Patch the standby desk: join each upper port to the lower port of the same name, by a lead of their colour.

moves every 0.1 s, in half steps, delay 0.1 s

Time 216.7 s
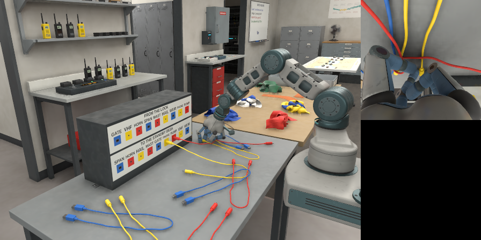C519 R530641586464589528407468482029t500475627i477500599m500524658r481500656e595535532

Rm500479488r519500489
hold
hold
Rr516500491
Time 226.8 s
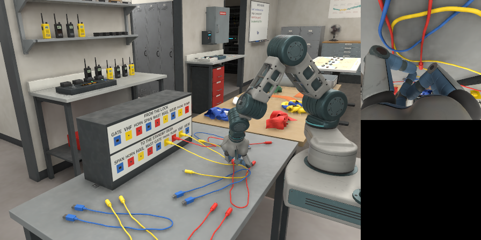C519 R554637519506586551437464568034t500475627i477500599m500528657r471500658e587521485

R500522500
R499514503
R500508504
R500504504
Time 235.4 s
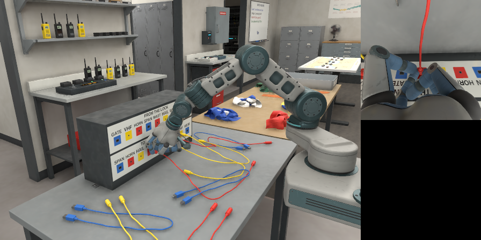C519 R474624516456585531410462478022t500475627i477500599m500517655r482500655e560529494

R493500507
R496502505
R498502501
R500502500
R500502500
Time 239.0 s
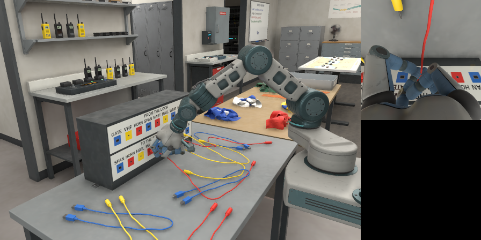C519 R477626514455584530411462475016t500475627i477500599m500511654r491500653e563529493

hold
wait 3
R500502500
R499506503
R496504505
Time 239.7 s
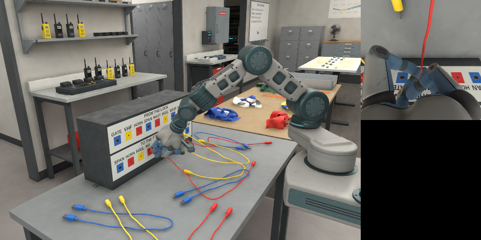C519 R477627514456584530411462475016t500475627i477500599m500510653r491500653e563529493

R493500507
R491498508500500500500
R487498510
R485498514
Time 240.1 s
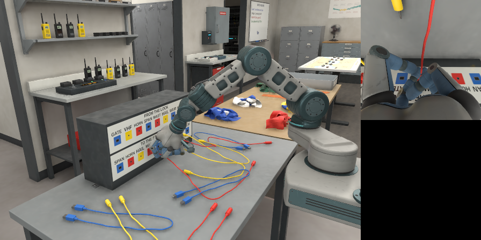C519 R477627514456585530411463475016t500475627i477500599m500510653r492500652e562529493

R484498517
R483498518
R481498519
R483498518
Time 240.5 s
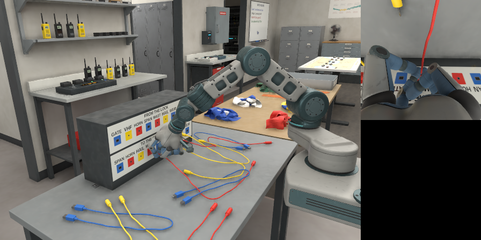C519 R475627515456585530411463474015t500475627i477500598m500510653r492500652e561530493

hold
hold
R490496511
R493496507
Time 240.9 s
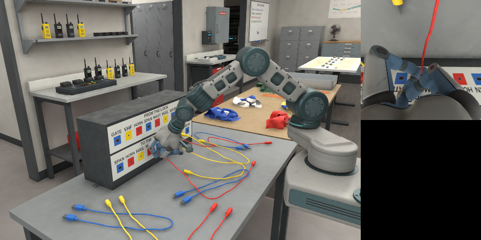C519 R475628515456585530411463474015t500475627i477500599m500510653r492500652e561530494

R496496505
R499496503
R502496499
R503496498
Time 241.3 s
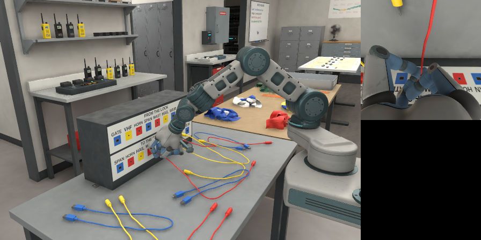C519 R476628515456584530411462475016t500475627i477500599m500510653r492500652e561530493

hold
hold
Rm500503499r497500499
Rm500510499r490500499
hold
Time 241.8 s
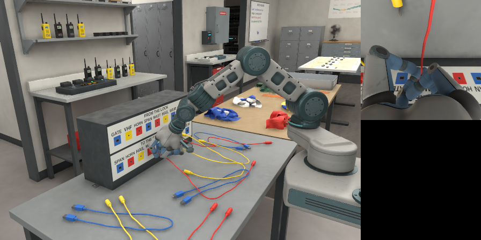C519 R476627515456584530411462475016t500475627i477500599m500510653r491500652e562529493

Rm500510499r490500499
Rm500510498r490500498
Rm500513502r486500502
Rm500508504r490500505
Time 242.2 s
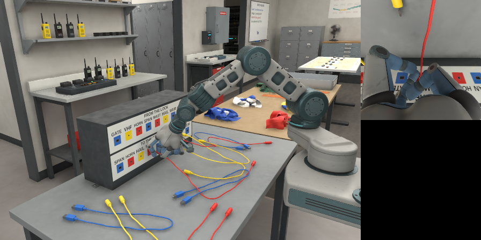C519 R476627515456584530411462475027t500475627i477500599m500522651r480500650e562529493

Rm500503504r497500505
Rm500499504r501500504
Rm500499503r501500503
hold
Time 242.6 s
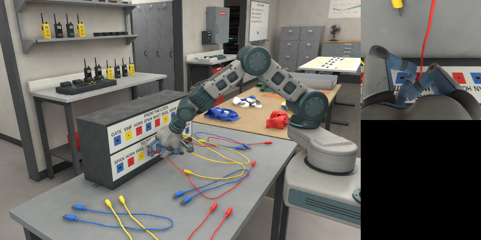C519 R476627515456584530411462475035t500475627i477500599m500529655r472500655e562529493

hold
R510486494
R525472483
R554462462
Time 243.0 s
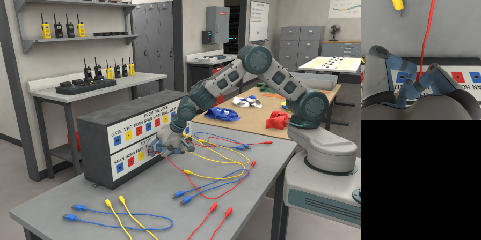C519 R477625514456584530411462475034t500475627i477500598m500529657r472500657e563528493

R581462448499500498500
R601480447498498497500
R609504457
R600526476498500497500e558484491
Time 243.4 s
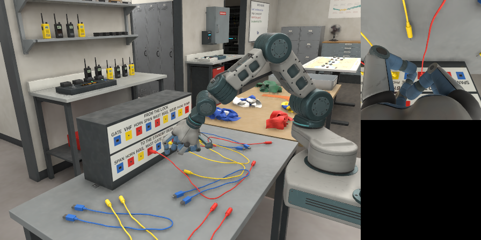C519 R495620503456585529411462474034t500475627i477500598m500529657r472500657e576519489

R580538493498500497500e537498496
R548540501
R520534502
R504520500
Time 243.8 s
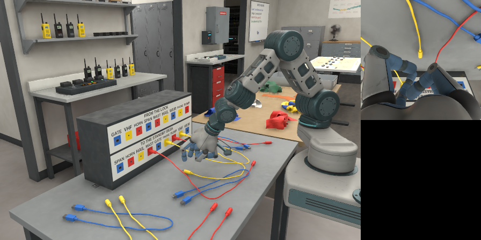C519 R510627502457585529411463474034t500475627i477500599m500529657r472500657e585517488

hold
R500500500
hold
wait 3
R500508500
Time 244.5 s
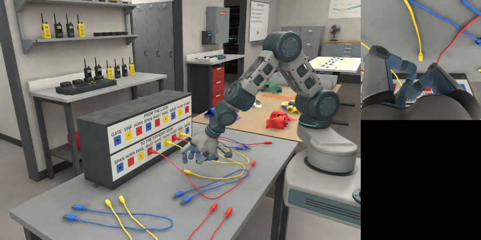C519 R510629502457586528410464475034t500475627i477500598m500529657r472500657e583518488

R500518500
R498532501
R498542501
R498540501
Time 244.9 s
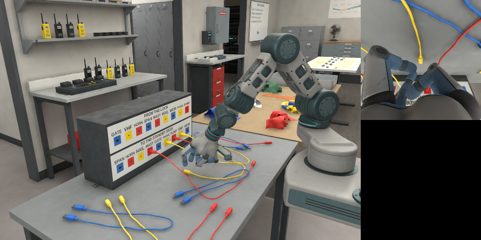C519 R510632502457586528410464475034t500475627i477500599m500529657r472500657e581520487

R500534500
R502526499
R500518500
R501510502
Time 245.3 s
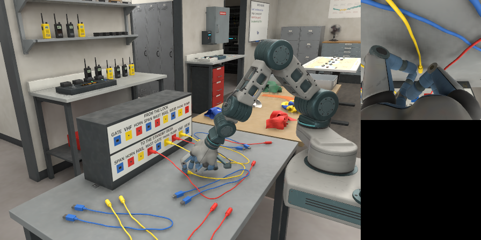C519 R510640502457586528410464475034t500475627i477500599m500529657r472500657e576524486

R500506500
hold
hold
hold
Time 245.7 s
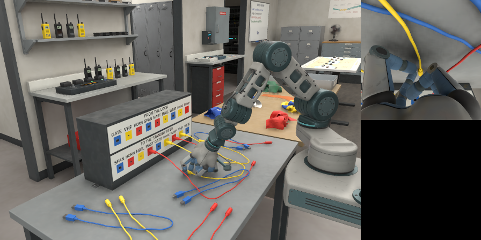C519 R510642502457586528410464475034t500475627i477500598m500529657r472500657e575525486

Rm500489500r510500501
Rm500483495r516500496
Rm500482494r517500495
Rm500480490r521500490
Rm500479488r521500488
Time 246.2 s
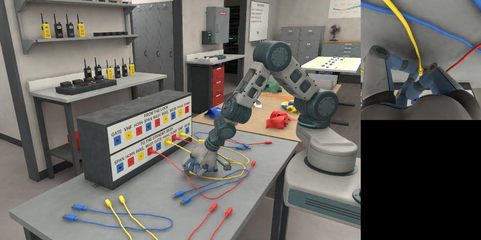C519 R510641502457586529410463475024t500475627i477500599m500518656r480500657e575525486

Rm500479488r521500488
Rm500480488
hold
Rr520500489
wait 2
R500486500
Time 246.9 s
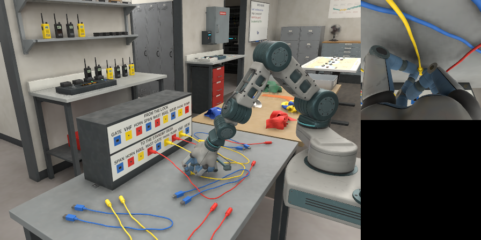C519 R510641502457586529411463475022t500475627i477500599m500517655r482500656e575525486

R500464500
R500426500
R500398504
R503388517
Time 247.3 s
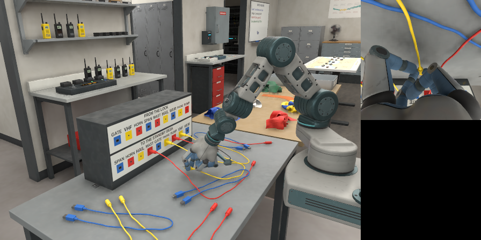C519 R510633502457586528410463475022t500475627i477500598m500517655r482500656e580520487

R506392536e572460529
R510404559e569470533
R516416579e561476535
R516426591e556482534
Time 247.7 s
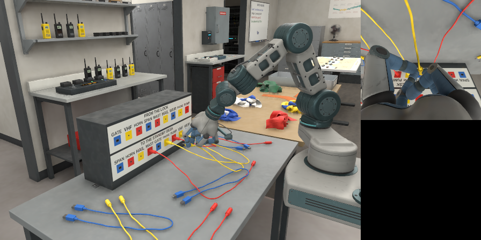C519 R511611509457586528410464474022t500475627i477500598m500517655r482500656e595511493

R518430595
R519430596500502500500
R516432596
R513436598
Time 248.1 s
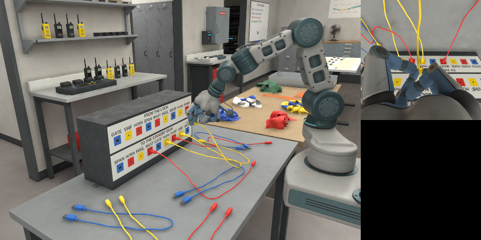C519 R515595529457586528410464475022t500475627i477500598m500517655r482500656e606508500

R510440597
R504448591500502500500
R495460580
R488478557
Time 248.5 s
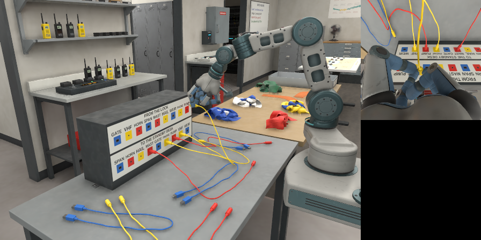C519 R517582550458586528410464475022t500475627i477500599m500517655r482500656e609507505

R485492533
R489498513
hold
hold
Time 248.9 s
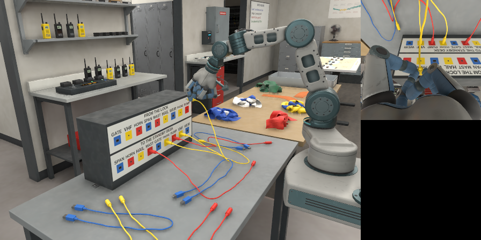C519 R515579558458586528410464476022t500475627i477500598m500517655r482500656e606509508

hold
hold
hold
hold
R500510500
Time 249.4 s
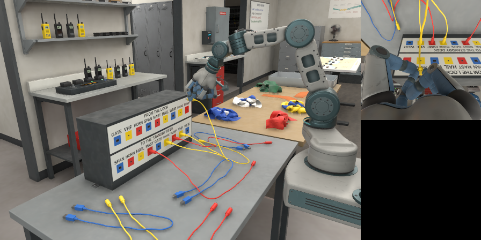C519 R515579558458586529410464476022t500475627i477500599m500517655r482500656e606509508

R497526499500502500500
R494548501500504500500
R494564501500506500500
R493562504500506500500
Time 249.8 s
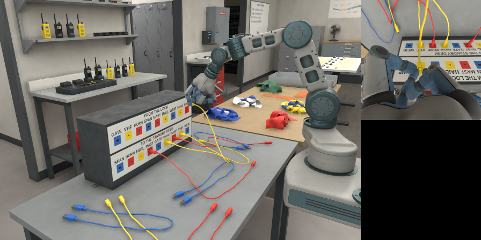C519 R514587558458586529410464478022t500475627i477500599m500517655r482500656e604509509

R493552504500506500500
R486534508
R481518511500502500500
R481506514
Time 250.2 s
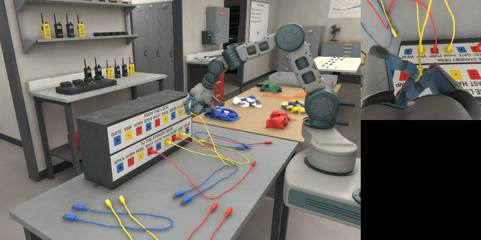C519 R512596560459586531409464481022t500475627i477500599m500516655r482500656e599512511

R482500513
R486500511e486510508
R488498507e490510506
R493500504e493508504
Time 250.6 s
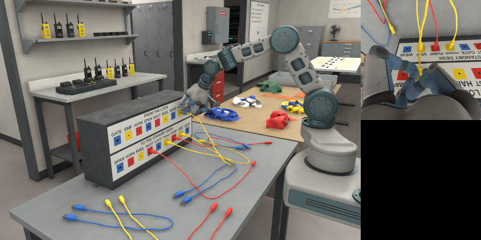C519 R508597562460586531409464481022t500475627i477500599m500516655r482500656e595514512

hold
hold
R494500501
R489500505
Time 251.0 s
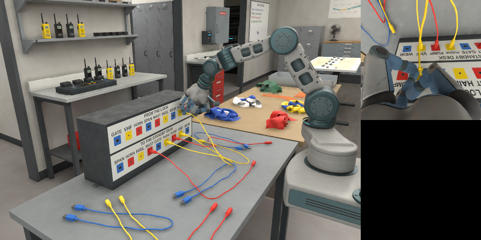C519 R508597563460586531409464481022t500475627i477500598m500516655r482500656e594515513

R488500507
R486500508
R485498507
R484498508
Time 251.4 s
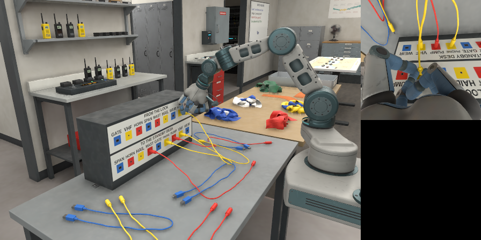C519 R506597564460586531409464481021t500475627i477500598m500516654r482500656e593515513

R484500508
hold
Rm500483490
Rm500484491r517500491
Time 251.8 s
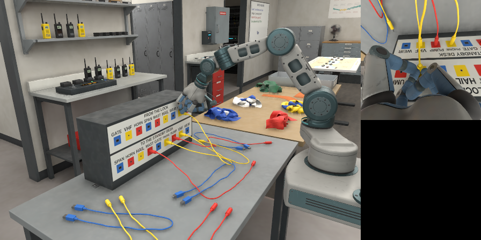C519 R505596564459586531409464481019t500475627i477500598m500514653r484500655e592516514

hold
hold
R498506501
R502506499
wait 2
Rm500502498r498500498
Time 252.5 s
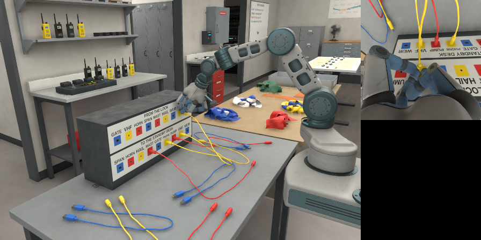C519 R505596564459586531409463481019t500475627i477500599m500514654r484500655e592515514

Rm500510499r490500499
hold
Rm500510499r490500498
Rm500512501r490500501
Rm500507503r495500503
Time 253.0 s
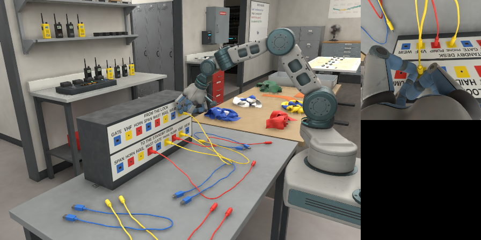C519 R505597564459586531409464481028t500475627i477500599m500522652r475500654e592516514

Rm500504504r498500504
Rm500500504r501500503
hold
hold
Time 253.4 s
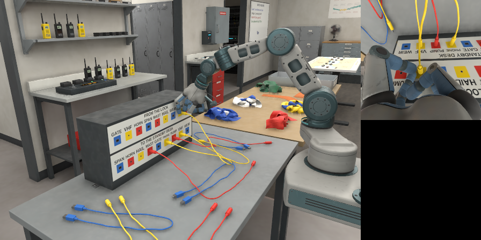C519 R505597564459586531409464481035t500475627i477500599m500529656r470500657e592516514

R505502497r501500500
R510504494500496500500
R518504491502494499500
R522504489502494499500
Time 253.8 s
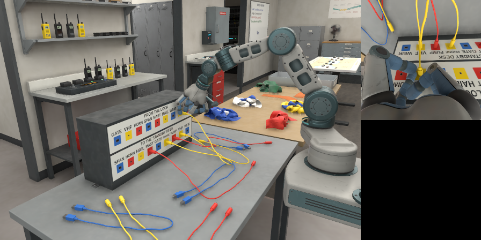C519 R506597563459586530409464479034t500475627i477500599m500529657r471500657e593515514

R517506490500494500500
R512504493
hold
R502500499
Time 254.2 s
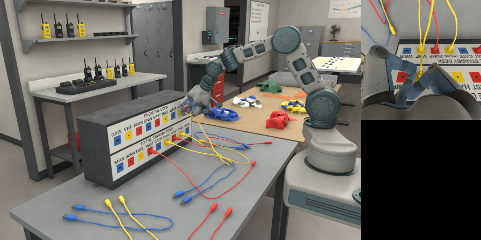C519 R510598562458586529410464476034t500475627i477500598m500529657r471500657e596514513

hold
hold
Rm500490501r511500500
Rm500484496r516500496
Rm500483495r517500495
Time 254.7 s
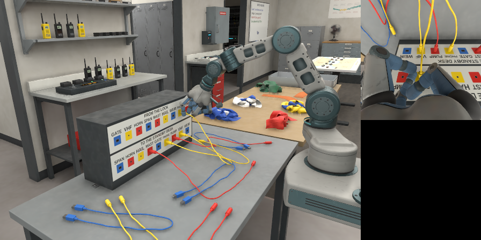C519 R510598561458586529410464476030t500475627i477500598m500525658r475500657e596514513

Rm500481492r518500492
Rm500482491r517500492
Rm500481490r518500491
Rm500481488
